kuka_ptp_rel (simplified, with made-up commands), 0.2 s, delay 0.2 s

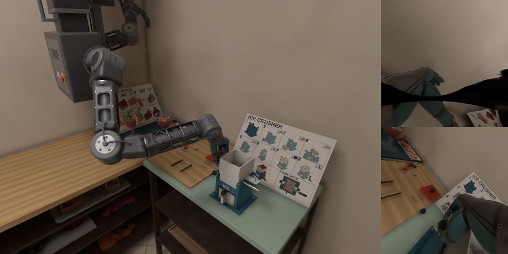R joints -31 35 41 108 68 -68 -48, 352 -560 1019, 5 -11 -99, 92 39 0, 16, tips 17 26 124, 15 69 125, 7 44 70, -10 41 62. L joints 103 -20 53 87 -64 -115 -54, 532 393 1544, 0 0 -100, -100 0 0, 96, tips 15 12 123, 21 -106 124, 4 -106 125, -13 -107 122. Torso joints 616. Base. Camera -262 -1113 1551, 57 70 -42, 77 -63 0

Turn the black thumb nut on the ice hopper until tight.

R: GRIP(4.8)
R: SET_thumb({thumb_x -4.1, thumb_y 5.8, thumb_z 0.3})
R: SET_index({index_x 3.7, index_y -4.9, index_z -0.2})
